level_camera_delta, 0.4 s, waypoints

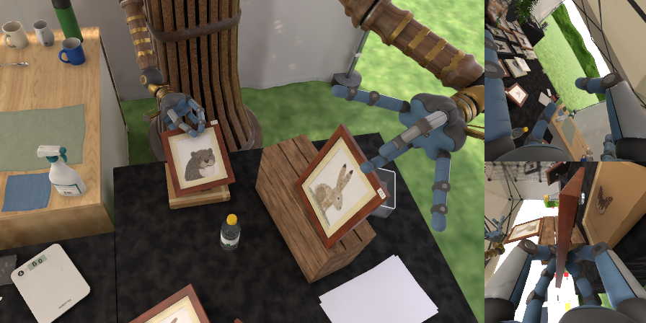R -79 1016 793, 64 13 -76, 49 70 52, 16, tips 0 -22 175, 15 2 169, -1 14 169, -20 -7 174. L 279 524 373, -85 11 -52, 1 -97 -23, 60, tips 0 40 178, 146 0 158, 0 -40 179, -146 0 158. Camera 1154, 6 83 56, 100 -7 0

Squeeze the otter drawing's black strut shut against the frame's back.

R498530499499500500486t503509494i484482488m492481485r517523489 L500500501500500500501t500501500i500500500m500499499r500500500
